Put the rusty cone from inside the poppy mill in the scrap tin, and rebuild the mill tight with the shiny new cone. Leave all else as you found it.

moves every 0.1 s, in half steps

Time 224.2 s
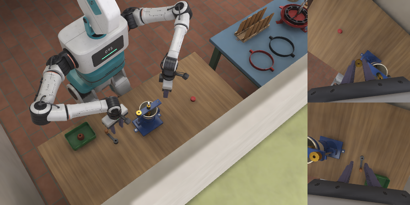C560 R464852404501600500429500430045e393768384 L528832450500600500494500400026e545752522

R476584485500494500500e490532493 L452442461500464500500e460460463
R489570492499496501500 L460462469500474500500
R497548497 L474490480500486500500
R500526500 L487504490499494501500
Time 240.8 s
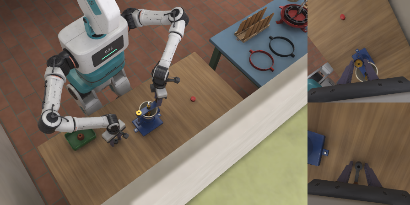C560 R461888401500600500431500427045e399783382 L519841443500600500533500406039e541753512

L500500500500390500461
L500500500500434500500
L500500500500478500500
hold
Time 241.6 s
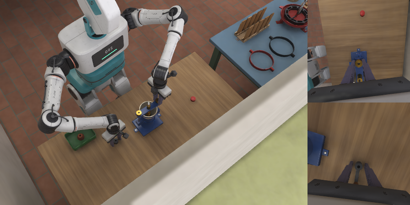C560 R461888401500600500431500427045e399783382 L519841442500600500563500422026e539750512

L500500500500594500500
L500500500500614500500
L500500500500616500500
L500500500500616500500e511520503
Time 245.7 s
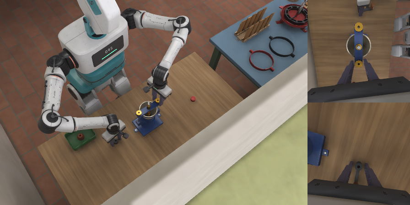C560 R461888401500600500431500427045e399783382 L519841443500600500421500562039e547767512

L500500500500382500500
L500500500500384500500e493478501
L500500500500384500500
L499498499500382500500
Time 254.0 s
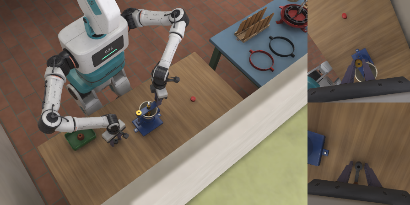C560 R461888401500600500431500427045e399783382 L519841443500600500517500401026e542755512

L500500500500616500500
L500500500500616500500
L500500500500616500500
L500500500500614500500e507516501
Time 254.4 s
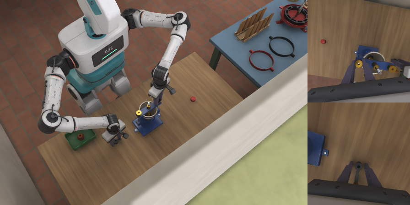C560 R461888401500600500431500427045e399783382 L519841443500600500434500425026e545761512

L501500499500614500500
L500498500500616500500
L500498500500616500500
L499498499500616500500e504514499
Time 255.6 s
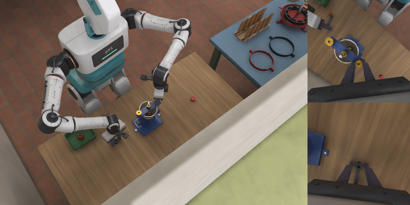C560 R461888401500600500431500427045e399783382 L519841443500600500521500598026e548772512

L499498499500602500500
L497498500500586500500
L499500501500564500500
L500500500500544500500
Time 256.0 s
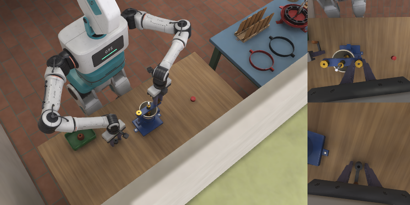C560 R461888401500600500431500427045e399783382 L519841443500600500574500567028e548773512

L500500500500524500500
hold
L500500500500502500500
hold
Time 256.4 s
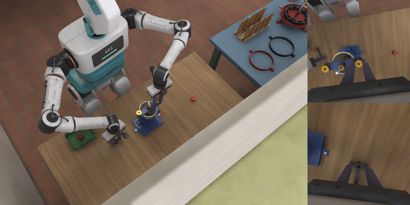C560 R461888401500600500431500427045e399783382 L519841442500600500581500559027e549774512

L500500500500504500500
L500500500500528500500
L500500500500550500500
L500500500500538500500
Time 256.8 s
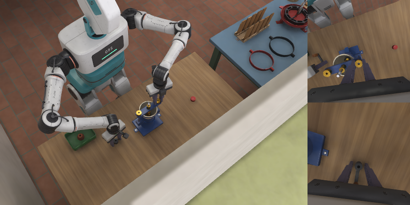C560 R461888401500600500431500427045e399783382 L519841442500600500591500542026e549774512

hold
hold
R500500500500500500460 L500500500500506500517
R500500500500500500460
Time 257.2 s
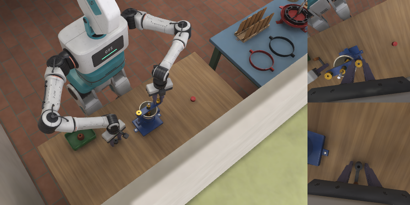C560 R461888401500600500431500427045e399783382 L519841442500600500593500537026e549775512

R500500500500500500460
hold
R500500500500500500473
hold
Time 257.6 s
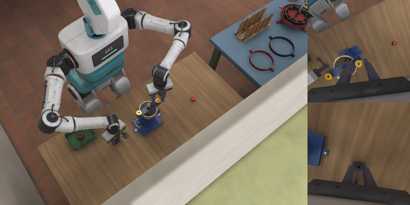C560 R461888401500600500431500427027e399783382 L519841442500600500593500536043e549775512

R500498500 L500498500
R500482500 L500484500
R500460500 L500464500
R500430500 L499442501500496500500
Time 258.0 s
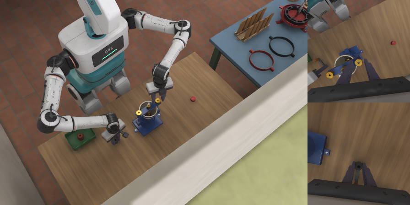C560 R461884401500600500431500427027e397781382 L519837442500600500594500535043e548773512

R501406501 L504430504500492500500
R507396507e484452507 L520444511500482500500e499468516
R517394511501498501500e497450508 L538470521500470500500
R531396520e520452511 L558504532500454500500
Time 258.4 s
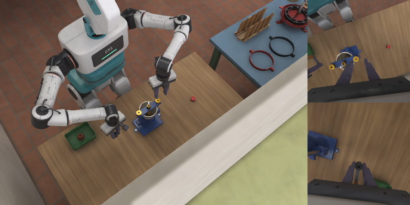C560 R463862402501600500432500427027e393772383 L523826445500600500588500548043e548767516

R543404528501498501500e533454513 L571532539500442500500
R551410537500496500500e547456515 L574548539501434501500
R557416539500496500500e555458518 L565552537501430501500
R562420542e562460522 L560552534501428499500
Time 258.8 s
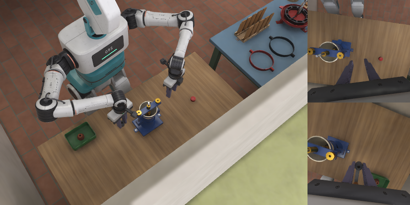C560 R474841410500600500434500425027e403762387 L539835453499600500554500584043e553771527

R565424545500496500500e568462528 L558550532500428497500
R568426548500496500500e568462534 L557550531499428499500
R568428548500496500500 L557548531500428500503
R571432548 L557548531500428500500
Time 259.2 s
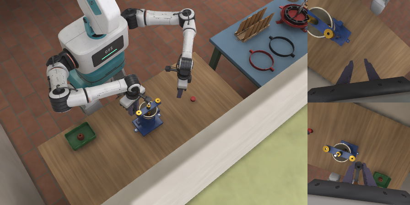C560 R488825420500600500436500423027e418753394 L551846460500600500502500600043e556776535

R571436548501498499500 L555550530500430500500
R569450549501498499500 L557552531500430500500
R564472544 L558554532500428500500
R544512530500498500500 L562560534501428499500
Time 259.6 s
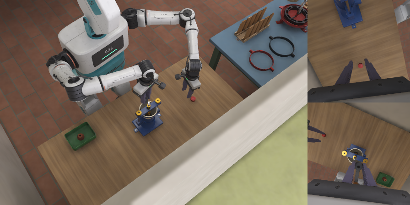C560 R504814431500600500437500423027e433750405 L564858467499600500449500586046e557781542

R524542515 L562564534500432497500
R510544504 L554564528499444499500e501518513
R501532501 L544558524500456500500e500516508
R497516500 L527544515500472500500
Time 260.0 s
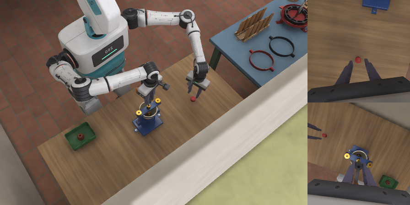C560 R507822433500600500437500422027e437753405 L576871474499600500417499556046e557786544

L513530507500486497500
R500498500 L504512501
hold
L499500499500500500500
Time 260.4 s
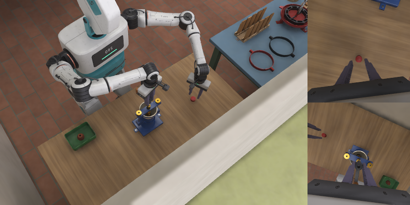C560 R507823433500600500437500422027e437753405 L578876475500600500413500550046e557788544

hold
hold
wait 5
R499506501 L500514500
R499514501 L500532500
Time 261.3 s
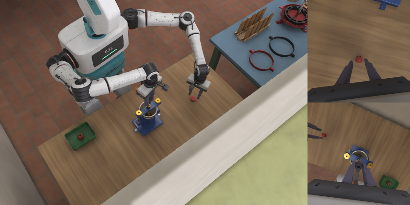C560 R507824433500600500437500422027e437754405 L578878474500600500413500550046e557788544

R499516501 L501546501
R499512501 L501550501
R500512500 L500540500
R500512500 L500524500
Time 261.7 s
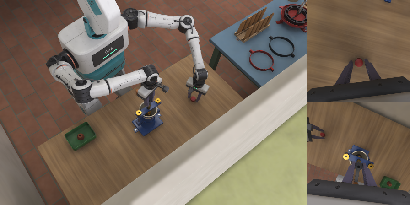C560 R507827433500600500437500422027e437755404 L578887474500600500413500550046e557793542

L500510500
L500504500
L500500500
hold
hold
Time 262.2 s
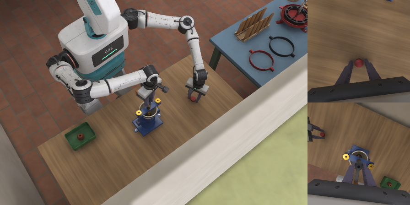C560 R507828433500600500437500422027e437755404 L578888475500600500413500550046e557794542

R500514500
R500528500
R500530500
R500524500500500500518
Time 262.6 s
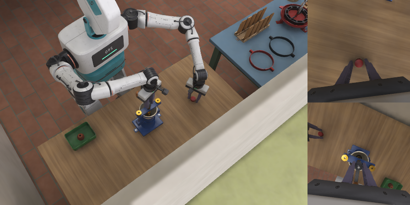C560 R507833433500600500437500422027e438757403 L578888475500600500413500550046e557794542

R499514501
hold
hold
hold
hold
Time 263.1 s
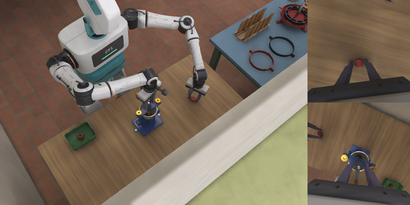C560 R507834433500600500437500422045e438758403 L578888475500600500413500550046e557793542

R500496500
R500482500
R500464500
R500440500e492470511
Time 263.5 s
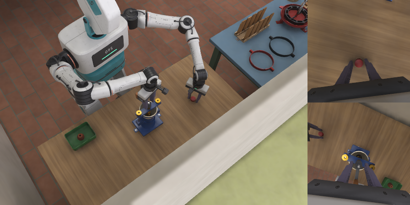C560 R507830433500600500437500422045e438757404 L578888475500600500413500550046e557794542

R499426499500496500500e487464513
R486440489500490500500
R472466477500482500500
R455504466500468500500
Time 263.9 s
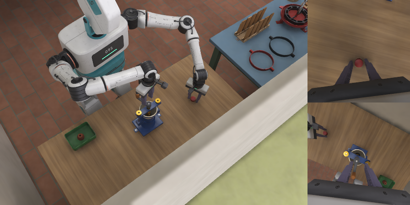C560 R503818431500600500443500418045e433751403 L578888475500600500413500550046e557793542

R445540459500456500497
R455570466500454500500
R473584479499460501500
R489576492499474501500
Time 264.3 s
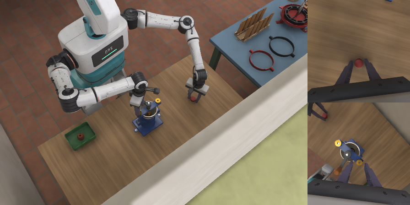C560 R494831424500600500473500404042e425759394 L578888474500600500413500550046e557793542

R496556499500490500500
R499536501
R500522500
R501510499500500500500
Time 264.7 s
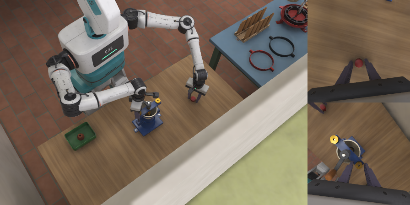C560 R494840423500600500477500403042e425763393 L578888475500600500413500550046e557793542

hold
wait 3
R500500500500500500460
R500500500500500500460
R500500500500500500460
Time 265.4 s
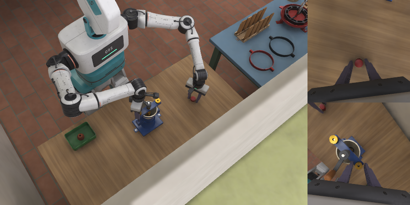C560 R494841423500600500478500403032e426763393 L578888475500600500413500550046e557793542

hold
R500500500500500500490
R500500500500500500490
R500500500500526500490
R500500500500574500500e501482507
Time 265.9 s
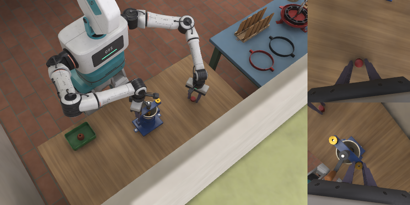C560 R494841424500600500470500405027e426763393 L578888475500600500413500550046e557793542

R500500500500606500500
R500500500500616500500
R500500500500610500500
R499500499500594500500
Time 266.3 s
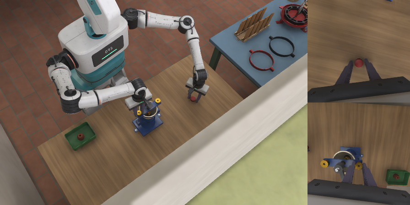C560 R494841424500600500411500455028e426759395 L578888475500600500413500550046e557793542

R499500499500574500490e501480510
R499500499499554501490
R499500499499534501490
hold
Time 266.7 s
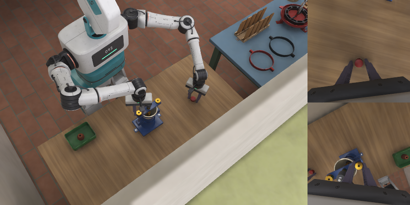C560 R494841423500600500400500496027e426756396 L578888475500600500413500550046e557793542

hold
hold
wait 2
R499500501500528500500
R499500501500552500500
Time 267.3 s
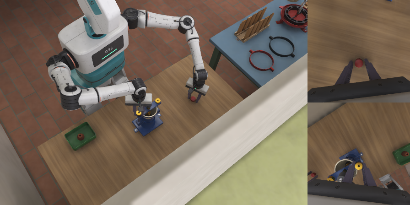C560 R494841424500600500400500506026e426755397 L578888475500600500413500550046e557793542

R499500499501538501500
hold
hold
R499500499500504500516 L500500500500500500460
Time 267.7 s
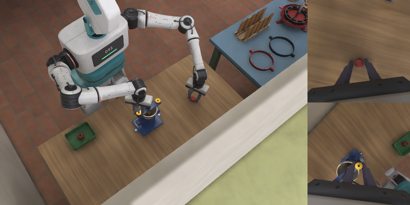C560 R494841424500600500402500521027e426754397 L578888475500600500413500550046e557793542

L500500500500500500460
L500500500500500500460
hold
hold
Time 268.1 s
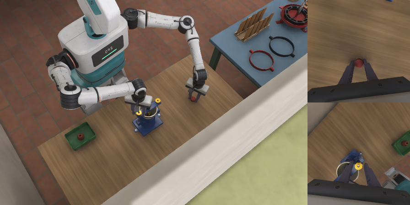C560 R494841423500600500402500522043e426754397 L578888475500600500414500550031e557793542

L500500500500500500490
R500496500 L500498500500500500490
R500482500 L500484500500500500490
R499464499500500500508 L496466499500496500500
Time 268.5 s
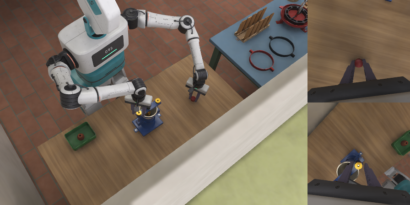C560 R494839423500600500403500522043e425754397 L578886475500600500413500550030e557793542

R483448492500492500500 L480444489500484500500
R465440482500482500527 L463430477500470500500
R442442468500470500500 L448424470501458501500
R424450458500460500540 L439426465501450501500
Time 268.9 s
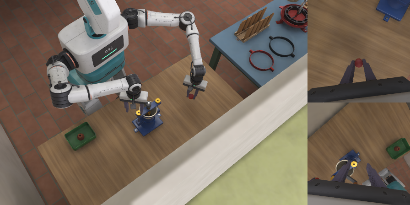C560 R486827419500600500400500509070e415750395 L571872470500600500405500531030e557787543

R414456454500452500500 L435430461500444500500
R409460452499448501522 L431432459500438500500e496464470
R409466452499450501500e405514488 L431434462501432501500e493460465
R411470451500452503513e407520492 L432436461501428501500
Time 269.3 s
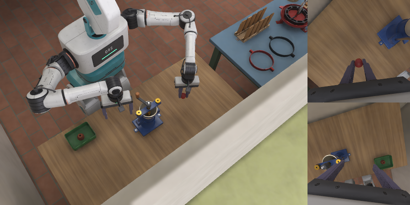C560 R467818409501600500404501472112e393753390 L556857462500600500401500485030e556779536

R415480452500458503500e415526495 L432436458500428500500
R425492459500468503503 L433438459500428500500
R448504473499480501500 L432438461499428501500
R473514487500490500500 L433438462500428500500
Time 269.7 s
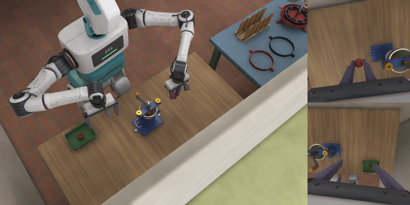C560 R451816400501600500414501449128e377759390 L540843453500600500424500435030e553771527

R491512494501496501500 L435436461500428500500
L432436458500428500500
R501500501499500501500 L431436459500430500500
R501500501 L429438458500436500500e459452451
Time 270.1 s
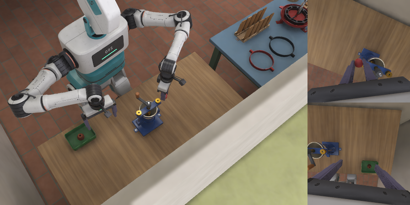C560 R450817400500600500415500447128e376760389 L525828444501600500468501405030e547762516

R500500500 L428442456499442501500e455454449
L428454456499448501500e455462452
L438480463500460500500
L452506472500472500500
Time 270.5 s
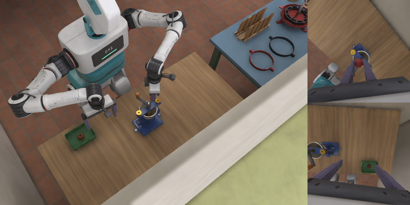C560 R450817400500600500415500447128e376760389 L510819435501600500506500400030e537753505

L473520485499484501500
L491522494499490501500
L499514499
hold
